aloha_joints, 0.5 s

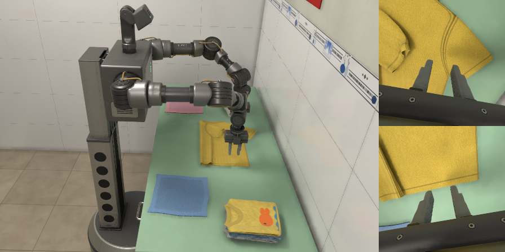R joints 96 7 -125 80 -57 11 -105, 563 -108 858, 0 0 -100, 100 0 0, 32. L joints 93 14 -124 69 -60 15 58, 616 196 858, 0 0 -100, 100 0 0, 34. Torso joints 755. Base. Camera 325 -1444 1838, 1 85 -53, 100 1 3
[1.630, 0.237, -2.159, 1.197, -1.049, 0.255, 1.015, 0.31, 1.671, 0.115, -2.182, 1.405, -0.993, 0.197, -1.829, 0.29, 0.755, 0.000, 0.000, 0.000]

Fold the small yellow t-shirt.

[1.638, 0.250, -2.152, 1.231, -1.051, 0.238, 1.030, 0.31, 1.677, 0.123, -2.176, 1.435, -0.994, 0.178, -1.812, 0.29, 0.755, 0.061, 0.000, 0.002]
